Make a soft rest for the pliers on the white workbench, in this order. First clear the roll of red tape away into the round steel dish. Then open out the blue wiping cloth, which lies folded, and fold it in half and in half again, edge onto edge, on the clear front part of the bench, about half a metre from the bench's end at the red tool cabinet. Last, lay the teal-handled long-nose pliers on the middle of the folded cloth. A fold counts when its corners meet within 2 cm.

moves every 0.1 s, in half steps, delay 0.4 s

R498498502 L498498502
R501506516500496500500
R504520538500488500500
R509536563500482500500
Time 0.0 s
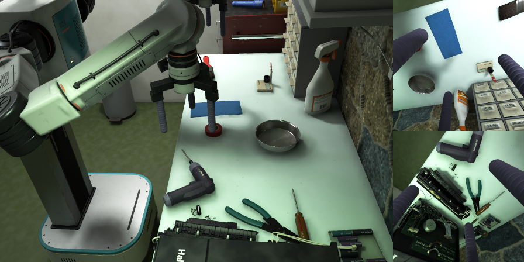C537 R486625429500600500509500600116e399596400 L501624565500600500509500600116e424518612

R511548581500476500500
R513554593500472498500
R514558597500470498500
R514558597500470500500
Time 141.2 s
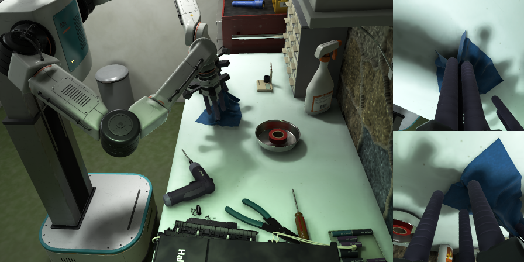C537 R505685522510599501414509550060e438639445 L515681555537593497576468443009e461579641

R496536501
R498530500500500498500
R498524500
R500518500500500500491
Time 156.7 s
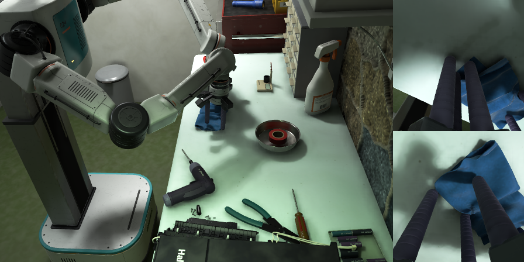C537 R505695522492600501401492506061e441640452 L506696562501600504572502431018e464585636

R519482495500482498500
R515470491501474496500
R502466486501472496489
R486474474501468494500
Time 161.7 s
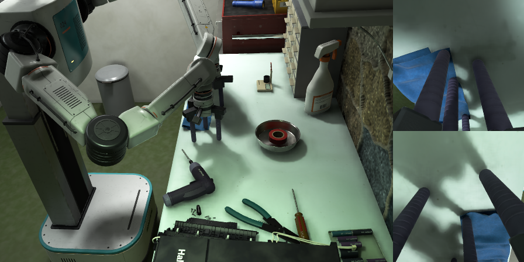C537 R492696505501600496416499446085e430636431 L500696554504600500599496487042e465577630

R456500503 L455502508e498496502
R464500504498500502500 L462502504e500498498
R474502502 L470502503e500500498
R480502501 L478502504e500500500
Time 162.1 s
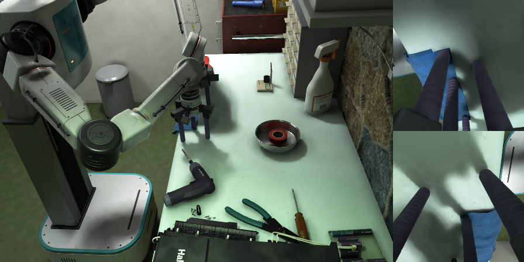C537 R482696507501600497418499443085e426636427 L488696556503600500600497491042e463574633

L487502504e502504498
hold
hold
hold
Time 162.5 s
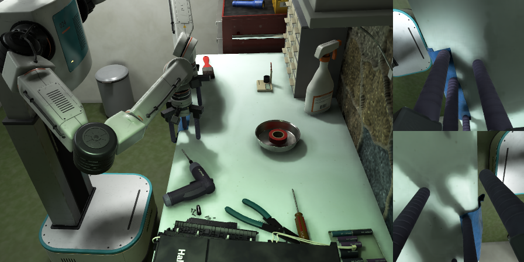C537 R475696507501600497418499443085e424637425 L481696557503600500600497491042e462573633

hold
hold
hold
hold
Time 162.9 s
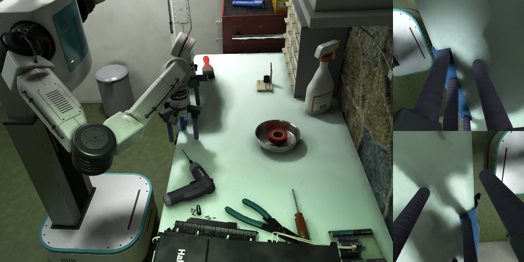C537 R474696507500600497418498443085e424637425 L480696557503600500600497491042e462573633

hold
R492500501498500490500 L492502501500500490500
R486500502497500480500 L486502502501500480500
R482502501495500470500 L483502505499500470500e498484488
R484504501495500468500 L482504503499500468500
R490502502496500478500 L488504502498500478500
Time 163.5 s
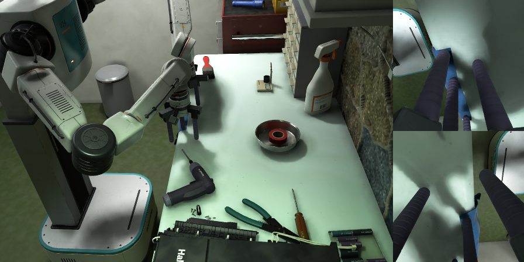C537 R474696507501600497418499443085e423637424 L480696557504600500600496491042e462572633

hold
L500500502
hold
hold
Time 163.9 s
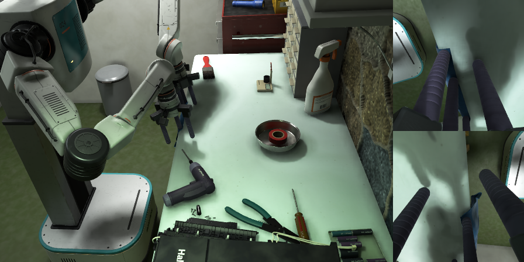C537 R470696507521598494419514443085e418638421 L477696557524597499597476491042e462569631

hold
hold
hold
hold
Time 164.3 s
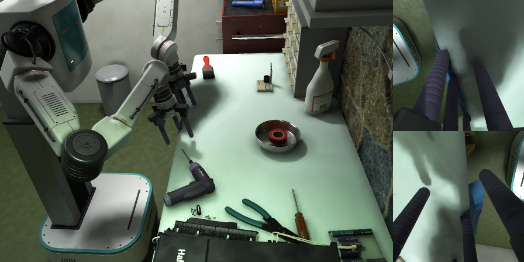C537 R471696508523597494419515443085e418638421 L477696557525597498596475491042e462569631

hold
hold
hold
hold
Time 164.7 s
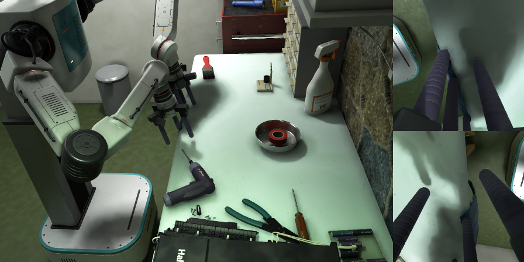C537 R471696508523597494419515443085e418638421 L477696557525597498596475491042e462569631

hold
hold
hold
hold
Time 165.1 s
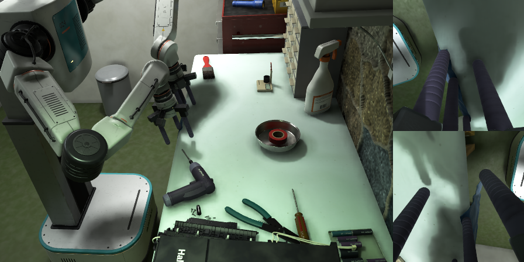C537 R471696508523597494419515443085e418638421 L477696557525597498596475491042e462569631

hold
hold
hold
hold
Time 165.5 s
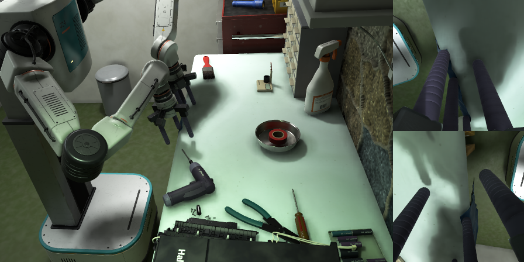C537 R471696508523597494419515443085e418638421 L477696557525597498596475491042e462569631

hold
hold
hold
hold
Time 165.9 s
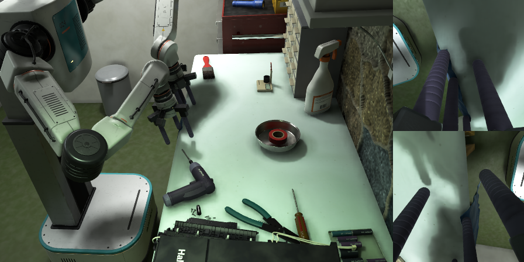C537 R471696508523597494419515443085e418638421 L477696557525597498596475491042e462569631

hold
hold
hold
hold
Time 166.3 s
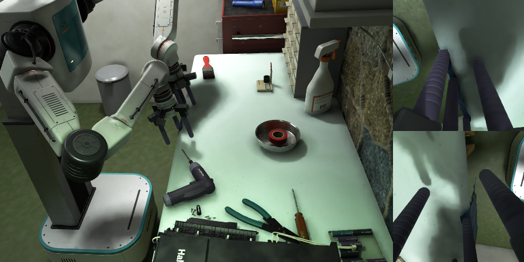C537 R471696508523597494419515443085e418638421 L477696557525597498596475491042e462569631

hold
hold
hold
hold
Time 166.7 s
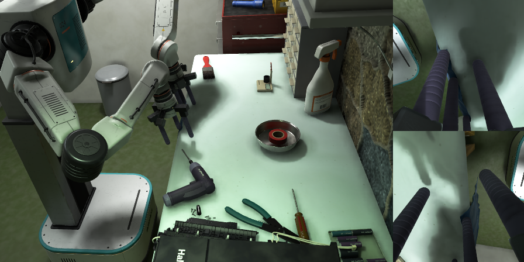C537 R471696508523597494419515443085e418638421 L477696557525597498596475491042e462569631

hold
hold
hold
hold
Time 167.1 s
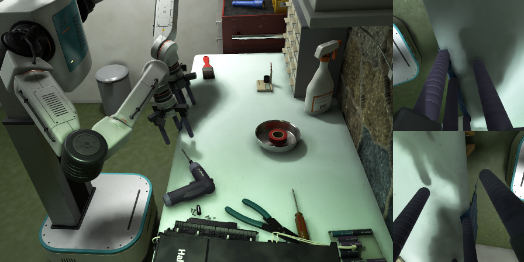C537 R471696508523597494419515443085e418638421 L477696557525597498596475491042e462569631

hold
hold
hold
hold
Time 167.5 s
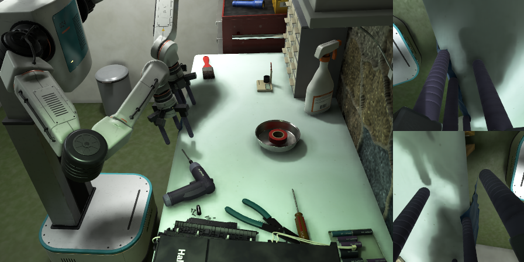C537 R471696508523597494419515443085e418638421 L477696557525597498596475491042e462569631

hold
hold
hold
R504500499500500514500 L504500501502500514500
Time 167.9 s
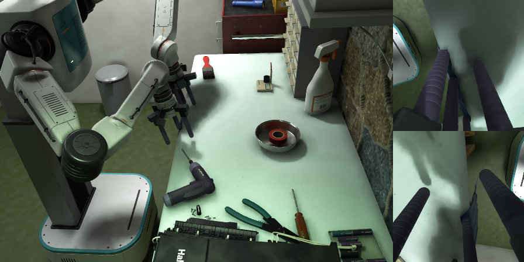C537 R471696508523597494419515443085e418638421 L477696557525597498596475491042e462569631

R512498498502500526500 L511500502502500526500
R518498499503500530500 L518500499503500528500
R520500499502500526500 L522502498502500526500
R529500503501500516500 L531502503501500516500
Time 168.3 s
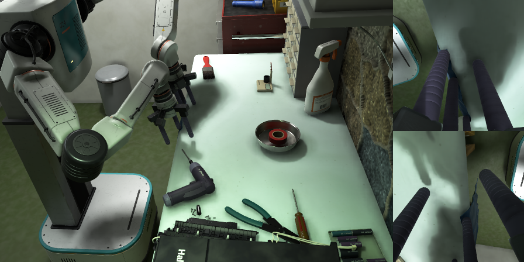C537 R471696507519598494419512443085e419638422 L477696557521598499597479491042e462568631

R536502506 L538504508501500506500
R544502511 L545504513e505520505
R553502512 L553504513e505522505
R561502512 L561504516e505522503
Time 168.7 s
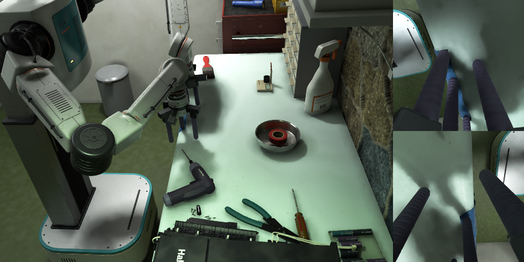C537 R476696507501600497418499443085e425636426 L482696557504600500600496491042e462571632

R567502513 L565504515e506522499
R569502515 L570502517e508524497
R571502514 L572502516e507524495
R571502513 L572504516e509526490
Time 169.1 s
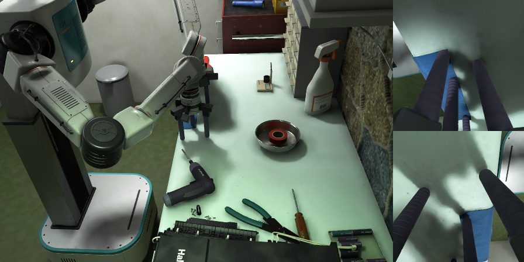C537 R487696510500600497418498443085e431636432 L493696559503600500600497491042e463574633

R571500513 L572504516e509528490
R569502513 L570502517e510528486
R567502513 L565502515e510528484
R560502506 L558504509
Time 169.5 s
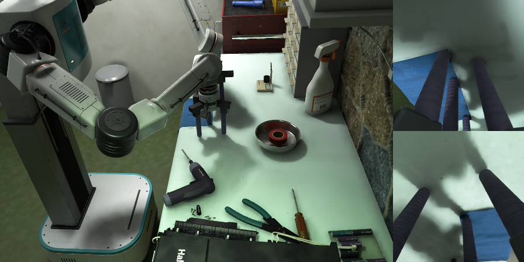C537 R503696513500600497418498443085e438634441 L509696562502600500600498491042e464579633

R549502502 L549504504
R536500498 L536502500
R524502496 L524502498
R512502496 L512504498
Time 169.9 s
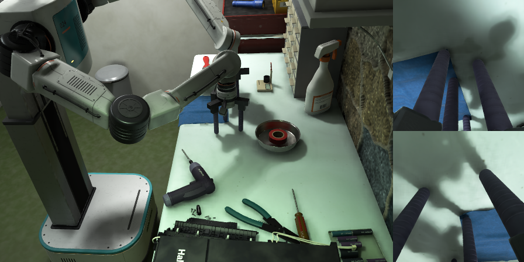C537 R517696516499600497418498443085e445632451 L523696565502600500600498491042e466584630

L502504500
hold
hold
R498486498498518498500 L498490502502504500500
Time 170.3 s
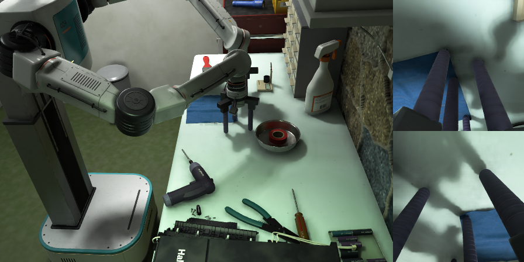C537 R523696515500600497418498443085e447630455 L529696565503600500600497491042e467586627

R495470497498534498497 L497476505502508500503
R488466502497542496500e501504504 L487468508502512502500
R477472510499546496492 L475468510504514501508
R466484518499546496500 L460478513504514501500e493488519
R461492521498546498495 L448490515505516503505e492496526
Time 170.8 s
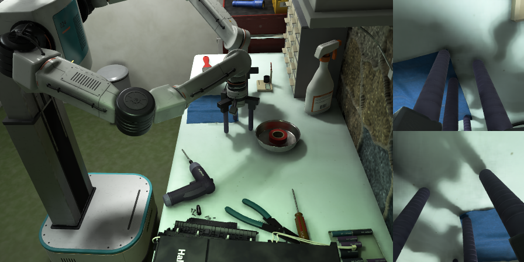C537 R523694515500600496413498450085e447630454 L530695565503600501599498489042e466584628

R460498525498546498500 L446496517503516504500e492494524
R460498527500546498495 L446496515503516504505e491492522
R458498525500546498500 L444496515505514503500
R457496523499546496497 L444496515505514503504
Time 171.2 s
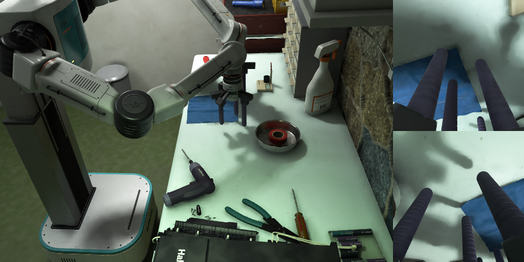C537 R518689518501600495402500483073e445633454 L523690567502600503598499478054e464580633

R461498521497542496500 L454496514503512504500
R468498517498536498500 L467496510503510504500
R482498511500520500500 L481498505502506502500
R494498503
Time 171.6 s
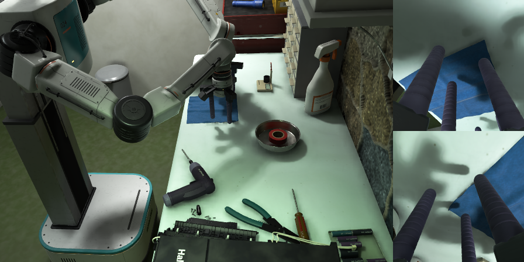C537 R509689523501600494402502518064e443637454 L511689571500600506594502467063e461577639

hold
hold
hold
hold
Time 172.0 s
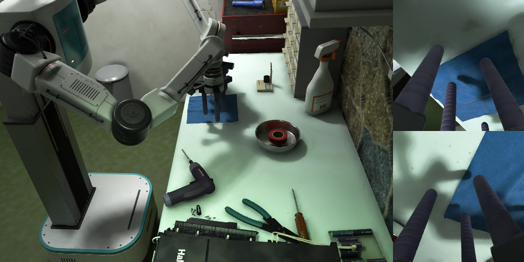C537 R504689527501600492408504539064e443639455 L505689573499600507592503461064e460575640

R498498500
L498498498
hold
L498498498
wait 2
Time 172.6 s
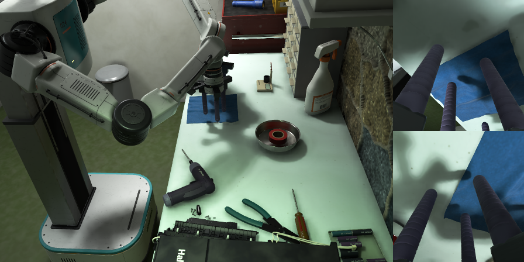C537 R504689527501600493408504538064e443639455 L505689573499600507592504461064e460575640

R498512500 L498512498
R498526500 L496526499
R498528500 L496526499e508526497
R498520500 L498520498
R498514500 L498516500
R498512500500500500488 L496514501500498500488
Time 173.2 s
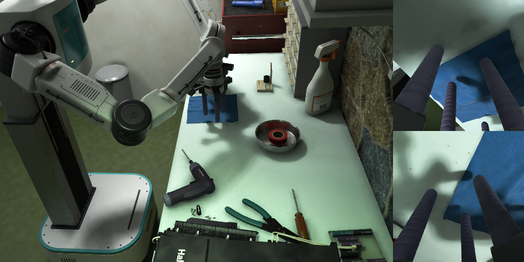C537 R504692527501600493408504538064e442641456 L505692573499600507592504461064e461577639

R498508500500496500500 L497508496500496500500
R499504504500492500490 L497504494500492500490
R499504506500490500490 L497504492500488500500
R499504506500486500490 L497504494500486500490
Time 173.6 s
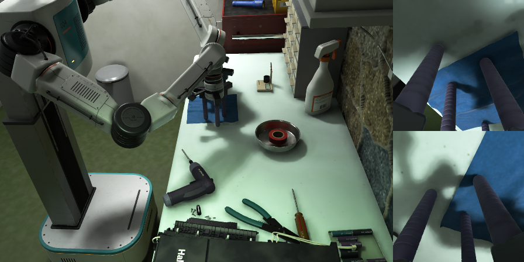C537 R504696527501600493408504538064e441643456 L505696572499600507592504462064e462580639

R499504506500482500490 L497504492500484500490
R499504504500480500490 L497504492502480500490
R499504504500478500490 L497504494502476500490
R499504504500474500490 L497504494500474500490
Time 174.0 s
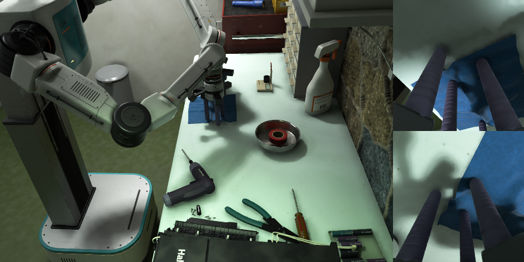C537 R504696528501600493405503531042e442642457 L505696571499600507595503469053e462579638

R499504504500470500490 L499504494500470500490e504504489
R500502502500468498490 L497504496500468500490
R498502502500466500490 L497504496502466502490
R498502502500468500494 L498504498502468502490
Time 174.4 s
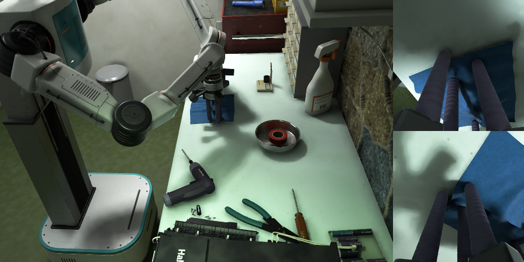C537 R504696530502600494401503514023e442641457 L505696570498600506599503486033e463578635

R500502500500480500494 L498504498500480500490
R500502500500490500495 L496502501498490500493
R500496500508484501495 L496496501492484499495e495508521
R500490500516472501500 L496490501486472498495
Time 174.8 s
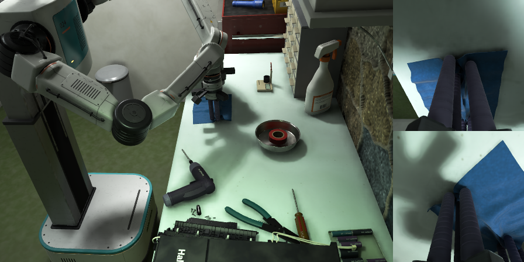C537 R504696531504600494401504490009e443639456 L505696569496600506599504510014e463576633

R498484500521466503500 L494484499481466497495
R498478500521468503500 L495478497479468497500
R496472501514476502500 L496472499484476499500
R496466501508486501500 L496466501492486499500
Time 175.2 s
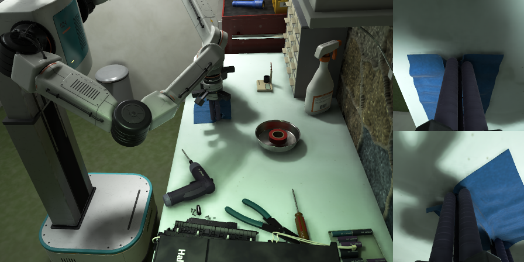C537 R505696531504600501403504476009e442640453 L505696569496600499597504524009e462576637

R494458501504494499500 L496458501496494499500e488488516
R492452499 L494452499e488488516
R492448499502500500500 L494450499
R492450499e508484499 L494450499
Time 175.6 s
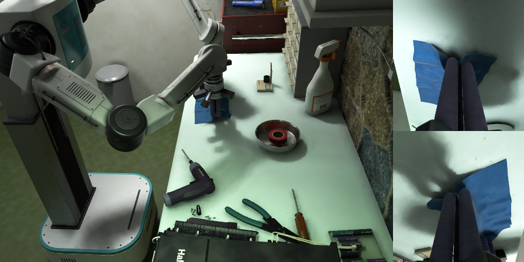C537 R505690531501599513409506459009e440639449 L504690569499599487591507541009e458573645

R492454499e509486503 L494454501498500502500
R494460501 L496460501
R496474501 L498476500
R496492499502500502500 L498492498
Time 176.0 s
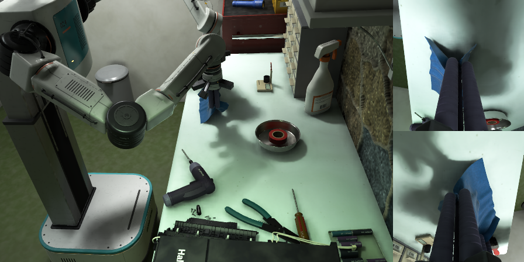C537 R503679531502599514409507459009e441635447 L503679568499599486591506541009e454568648

R498498498
hold
hold
hold
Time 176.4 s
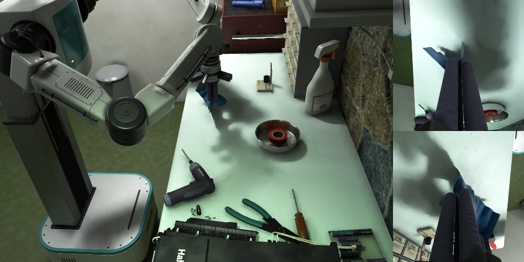C537 R502674531501599515409507459009e442633447 L503674569498599485591508542009e453566650

hold
hold
hold
hold
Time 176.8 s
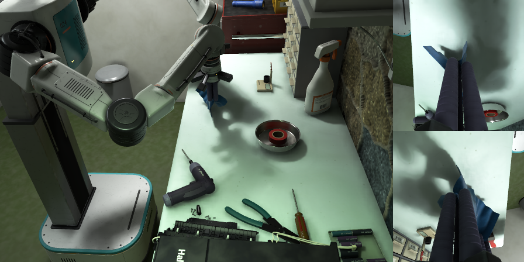C537 R502674531501599515409507459009e442633447 L503674568498599485591508542009e453566650

hold
hold
hold
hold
